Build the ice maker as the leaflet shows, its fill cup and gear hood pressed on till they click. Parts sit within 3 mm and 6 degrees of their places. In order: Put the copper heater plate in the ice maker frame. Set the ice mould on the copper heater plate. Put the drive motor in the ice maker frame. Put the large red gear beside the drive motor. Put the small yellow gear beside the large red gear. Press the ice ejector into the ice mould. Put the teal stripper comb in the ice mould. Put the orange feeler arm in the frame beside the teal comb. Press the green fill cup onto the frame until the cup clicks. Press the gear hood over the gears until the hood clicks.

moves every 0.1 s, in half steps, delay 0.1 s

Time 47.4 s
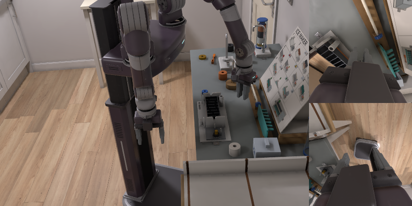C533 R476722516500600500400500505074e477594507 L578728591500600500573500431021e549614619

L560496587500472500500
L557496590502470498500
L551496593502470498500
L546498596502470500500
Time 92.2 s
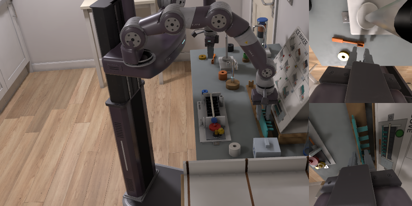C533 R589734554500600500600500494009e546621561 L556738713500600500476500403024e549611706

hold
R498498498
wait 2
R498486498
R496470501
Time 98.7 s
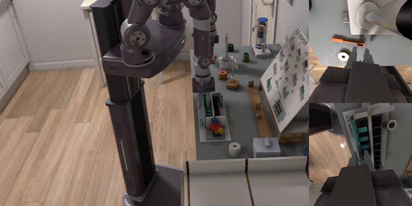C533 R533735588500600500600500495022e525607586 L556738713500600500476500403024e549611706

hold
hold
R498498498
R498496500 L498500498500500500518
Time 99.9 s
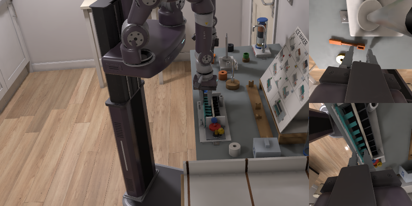C533 R534726576501600501596500471022e527599578 L556743713500600500477500403042e549616707

R514492417498538500500 L498504500
R517492418498536500500 L496500499
R516492416496538501500
R518492416496538501500
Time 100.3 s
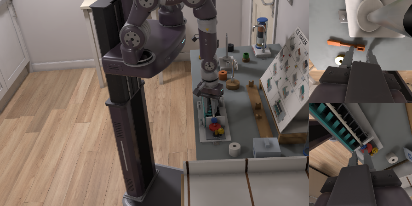C533 R537725559500600500584500446022e526598563 L556745713500600500477500403042e549618707

R516494416498538500500
R516494416500538500500
R516494415500538500500
R516494416500536498500
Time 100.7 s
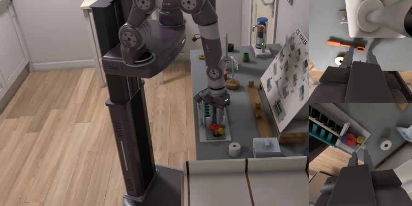C533 R541724542499600499565500424022e524599551 L556745713500600500477500403042e549618707

R516494416500538498500
R514494417500538500500 L498498500
R514494417500538500500
R514494417500538498500
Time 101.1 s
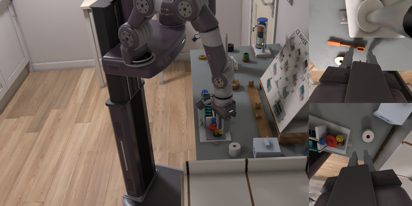C533 R545723524500600500541500409022e522601541 L556745713500600500477500403042e549618707

R515494421500536498500
R514494423500534500500
R510494436500530500500
R507496449498524500500
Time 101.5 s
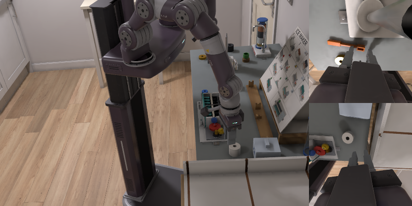C533 R548722507500600501516501401022e520604532 L556745713500600500477500403042e550618707

R505496466498516500500
R503498477500510498500
R502498489500504498500
hold
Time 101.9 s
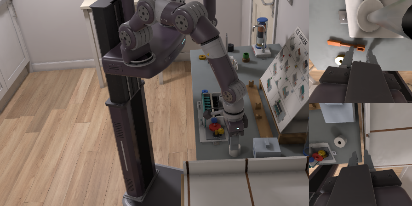C533 R549722500500600501505501400022e519607528 L556744713500600500477500403042e549618707

R498498500
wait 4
R496498501
hold
hold
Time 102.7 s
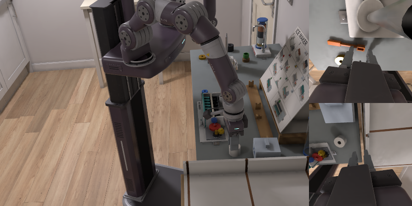C533 R549722500500600500505500400022e519607528 L556744713500600500477500403042e549618707

R498500500
hold
L498498500500500500460
L498498500500500500460
L498498498500500500473
hold
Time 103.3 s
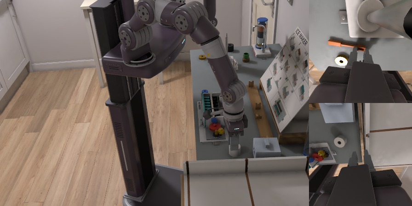C533 R549722500500600500505500400022e519607528 L556744713500600500477500403022e549618707

hold
L498500500
hold
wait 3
L498486500
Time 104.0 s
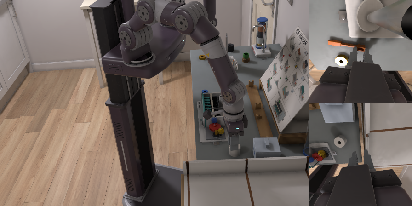C533 R549722500500600500505500400022e519607528 L556744713500600500477500403022e549618707

L499472496
L497454478
L496444454500498500500
L494450428500496500500
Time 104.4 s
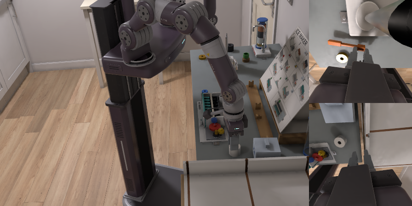C533 R549722500500600500505500400022e519607528 L556739711500600500477500403022e549613705

L493464405498496500500
L494476397498496500500
L493484395
L491490395498496498500
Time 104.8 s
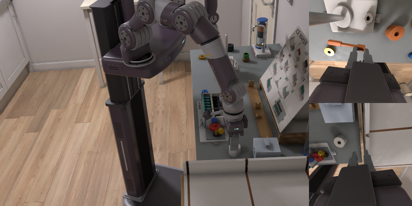C533 R549722500500600500505500400022e519607528 L556730692500600501480501402022e547604687

L489494396498496498500
L489494396498496500500
L492494397
L492496397500498498500
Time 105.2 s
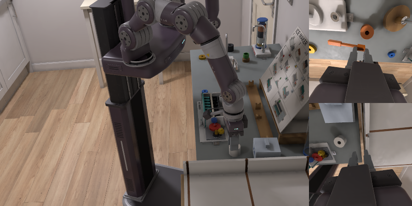C533 R549722500500600500505500400022e519607528 L555728669500600500483500401022e544602667

L490496400500496498500
Re498500500 L491496404500496500500e513494411
Re496500501 L494494399498496500500e499494410
Re498502500 L494492397e484496418
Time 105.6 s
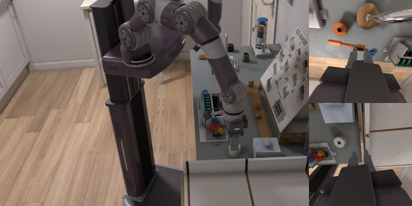C533 R549722500500600500505500400022e519607528 L553727646500600501486501401022e548601648

L491492395498498500500e464498428
L487492396500496500500e452500439
Re500502500 L483490395500496498500e442502451
Re504500499 L479488398499496496500e450504452
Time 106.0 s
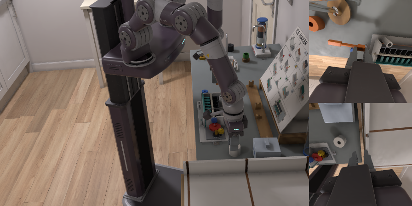C533 R549722500500600500505500400022e519607528 L551726623500600501488501401022e542600630

Re503500497 L470492400e464506447
L463494400498496500500
L458494401498496500500
L451494406498496498500
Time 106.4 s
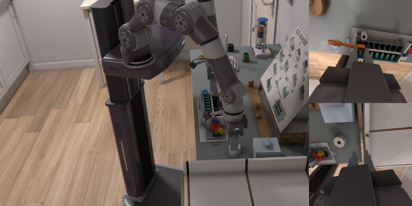C533 R549722500500600500505500400022e519607528 L545724601502600501491501400022e532601620

L444494412
L440494413498498500500
L441498417498496500500
L447508428
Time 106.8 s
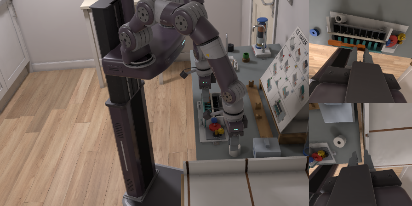C533 R549722500500600500505500400022e519607528 L534723581503600501493501400022e522603610

L457518444497498503500
L477534468497498505500
L492546490497498505500
L498540500
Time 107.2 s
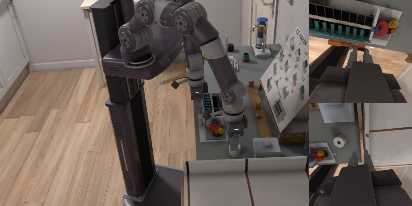C533 R549722500500600500505500400022e519607528 L525727569501600501495501400022e517610603

L498526502
hold
L498502502
hold
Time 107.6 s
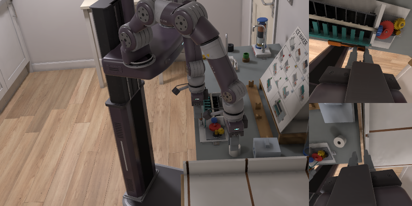C533 R549722500500600500505500400022e519607528 L524734569500600500495500400022e518615601

hold
hold
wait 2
L501498504
hold
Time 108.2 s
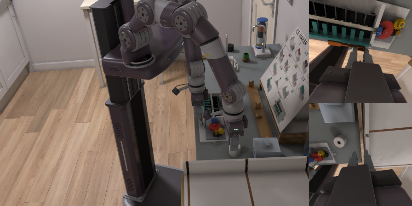C533 R549722500500600500505500400022e519607528 L525734569500600500495500400022e518615602

L499498504
hold
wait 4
L500504502
L500508502
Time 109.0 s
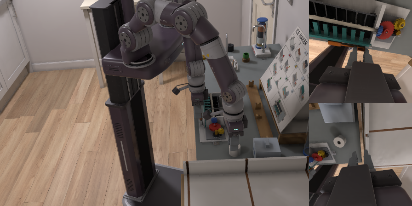C533 R549722500500600500505500400022e519607528 L525734569500600500495500400022e518615602

L500510502498500500500
L500510502
L498510502
L498508502
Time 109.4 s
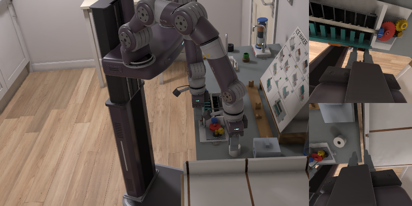C533 R549722500500600500505500400022e519607528 L525736569500600499495499400022e518617601

L498504502
hold
hold
L498506502
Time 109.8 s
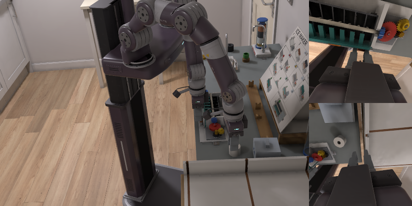C533 R549722500500600500505500400022e519607528 L525737569500600499495499400022e518618601

L498514502
L500514502
L500512502
L498510502
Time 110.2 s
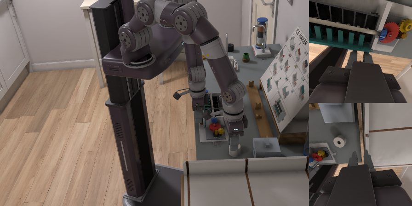C533 R549722500500600500505500400022e519607528 L525740569500600499495499400022e519620600

L498506502
hold
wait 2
L498498502
L498494502
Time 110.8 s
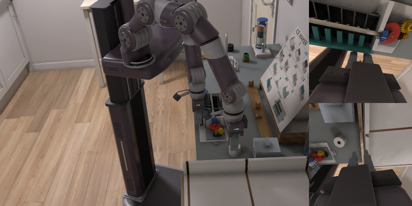C533 R549722500500600500505500400022e519607528 L525741569500600499495499400022e519621600

L498492502
L498492502
hold
hold
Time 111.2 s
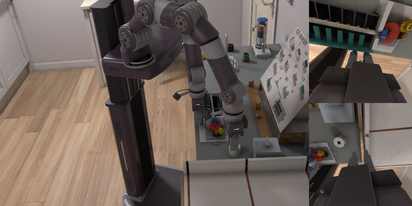C533 R549722500500600500505500400022e519607528 L525740569500600499495499400022e519620600

hold
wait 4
L500500500502498502500
L500504500
L498506500
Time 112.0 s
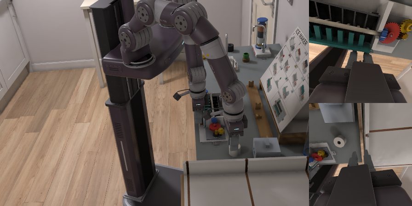C533 R549722500500600500505500400022e519607528 L525740569499600501496501400022e519621600

L498504500
hold
hold
L500492500
L500482500
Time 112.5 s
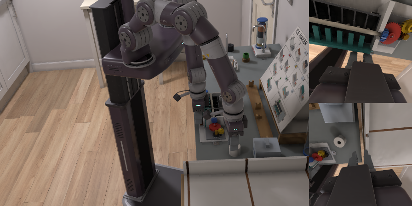C533 R549722500500600500505500400022e519607528 L525741569499600500496500400022e519622599

L498472500
L498468500
L498472500
L498482502
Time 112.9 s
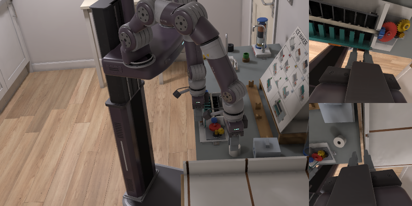C533 R549722500500600500505500400022e519607528 L525736569499600500496500400022e519617600

L500490502
L500496502
hold
hold
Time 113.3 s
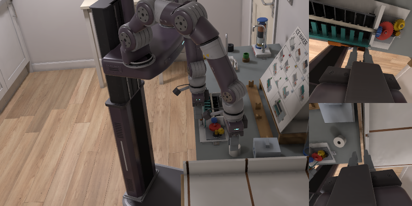C533 R549722500500600500505500400022e519607528 L525734569499600500496500400022e519615601

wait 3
L499502504498502500500
L497506505
L497508505
L498508502
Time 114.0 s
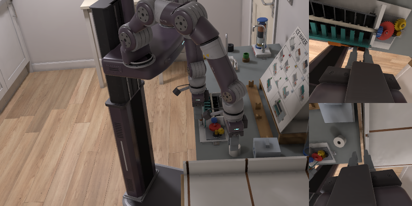C533 R549722500500600500505500400022e519607528 L525735569499600499495499400022e519616601

L498508502
L498506502
hold
hold
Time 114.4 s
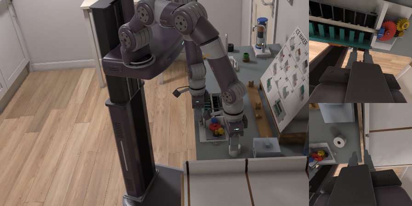C533 R549722500500600500505500400022e519607528 L525737569499600499496499400022e519618600

L498508502
L498516502
L498516502
L498512500
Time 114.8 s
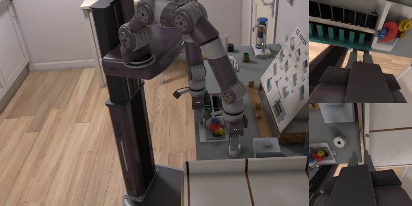C533 R549722500500600500505500400022e519607528 L525739569499600500495499400022e519619600

L498508500
L498506500
hold
hold
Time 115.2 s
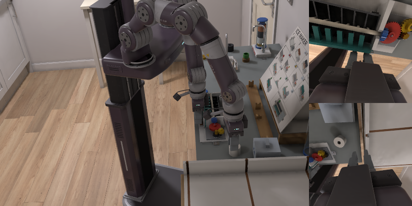C533 R549722500500600500505500400022e519607528 L525741569499600500495500400022e519621599

hold
L498492500
L498482500
L498472500
L498466500
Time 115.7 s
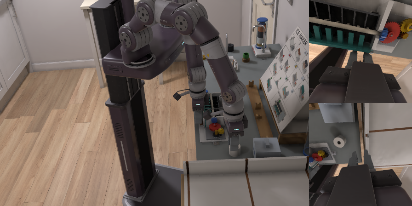C533 R549722500500600500505500400022e519607528 L525740569499600500495500400022e519620600

L498472500
L498482502
L500490502
hold
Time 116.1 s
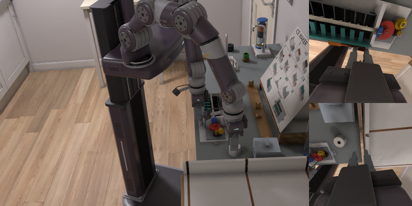C533 R549722500500600500505500400022e519607528 L524735569499600499495499400022e518616601

hold
hold
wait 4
L501500504502498502500
L501506504
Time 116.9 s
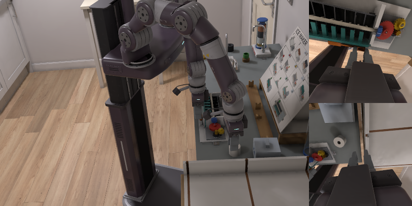C533 R549722500500600500505500400022e519607528 L525734569499600499495499400022e519615601

L500508502502498502500
L498508502
L498508502
L498508502
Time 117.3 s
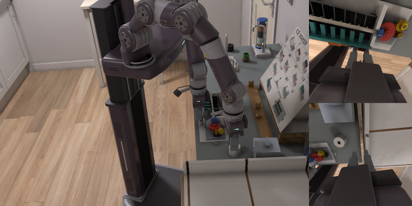C533 R549722500500600500505500400022e519607528 L525736569498600501497501400022e519617600

hold
hold
hold
L498508502
